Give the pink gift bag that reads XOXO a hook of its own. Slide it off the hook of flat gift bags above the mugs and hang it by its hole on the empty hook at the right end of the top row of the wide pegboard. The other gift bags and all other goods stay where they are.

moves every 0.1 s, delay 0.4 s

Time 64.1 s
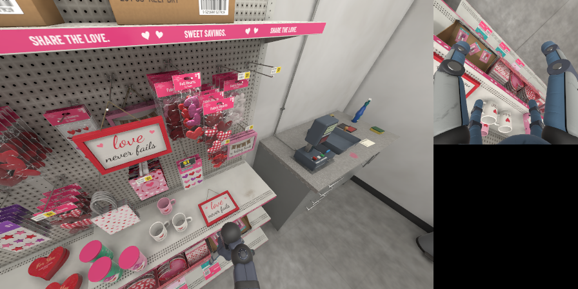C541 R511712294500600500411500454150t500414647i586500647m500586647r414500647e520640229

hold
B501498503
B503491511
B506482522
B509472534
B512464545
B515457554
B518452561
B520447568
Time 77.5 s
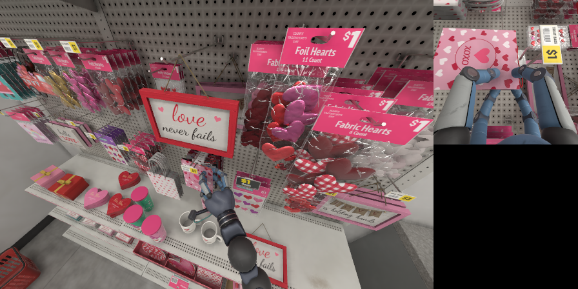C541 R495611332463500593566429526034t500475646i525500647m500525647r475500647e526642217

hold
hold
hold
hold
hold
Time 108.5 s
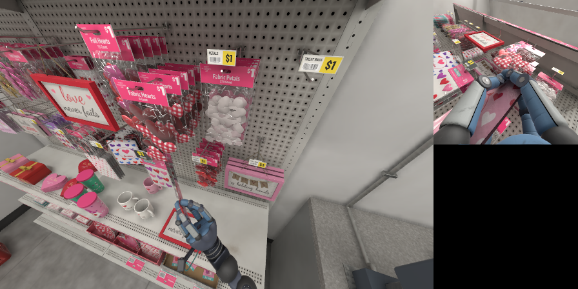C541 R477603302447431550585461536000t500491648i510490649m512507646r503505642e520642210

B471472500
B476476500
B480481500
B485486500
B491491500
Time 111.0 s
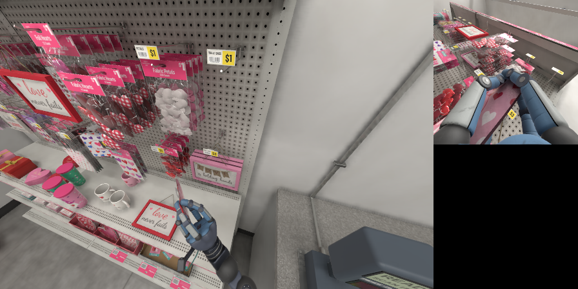C542 R473606302446431549584461538000t500491648i510490649m512507647r502505642e523644210

hold
hold
hold
hold
hold
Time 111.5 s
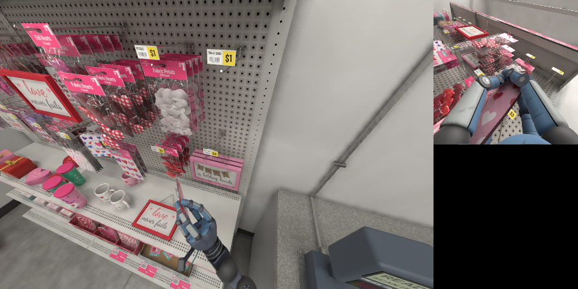C542 R473606302446431549584461538000t500491648i510490649m512507647r502505642e523644210

hold
hold
R504490501499499502500
R508478503497498505500
R513465505494496508500
R516456506493495510500
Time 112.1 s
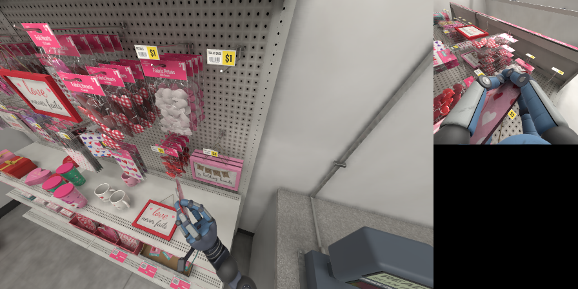C542 R473606302446431549584461538000t500492648i510490649m512507647r503506641e523644210

R518451507492495512500
R518450508492494513500
R518451508492494513500
R518451508491494513500
R517454508491493514500
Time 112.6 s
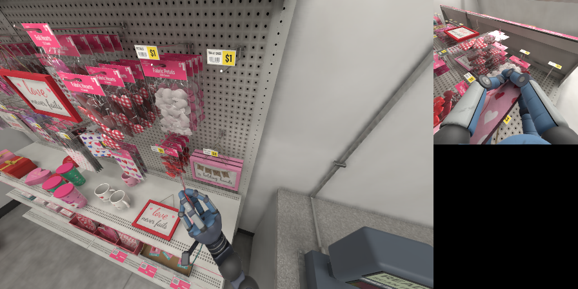C542 R478592304450430551585473545000t500492648i510490649m513507646r503506641e523645209

R516456509491493515500
R515459509490494514500
R513462508490494514500
R512466508491494514500
R511469509491493514500
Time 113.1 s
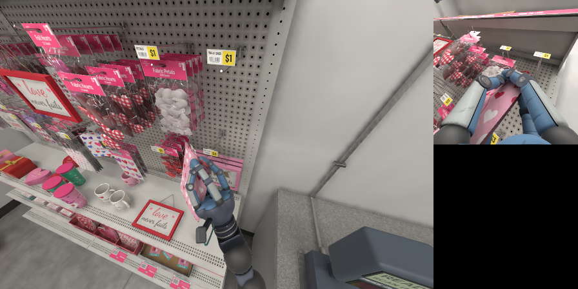C542 R488565309461428558582502557000t500492648i510490649m513507647r503506641e522642216

R511472509491493514500
R510475510491494514500
R509477511493495511500
R509478512495497507500
R508483512497499504500
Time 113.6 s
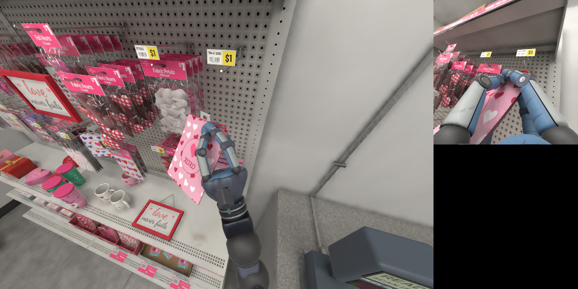C542 R496545314472431566570533564000t500492648i510490649m513507647r504506641e521637227

R506488510
R503494506500500500500
hold
hold
hold
